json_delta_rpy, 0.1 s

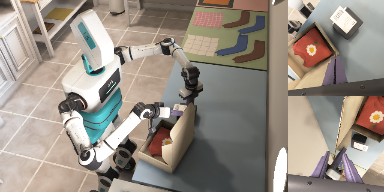R 525 2 362, 35 71 -61, -91 10 -41, 40. L 541 167 241, 0 0 -100, 52 85 0, 2. Base. Camera 890 -931 1452, -36 62 -69, 89 44 -7

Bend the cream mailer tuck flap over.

{"right": {"position": {"x": 1.0, "y": 0.3, "z": -2.2}, "rotation": {"roll": 0.5, "pitch": 0.2, "yaw": -0.1}, "grip": 0.27}, "left": {"grip": 0.00}}
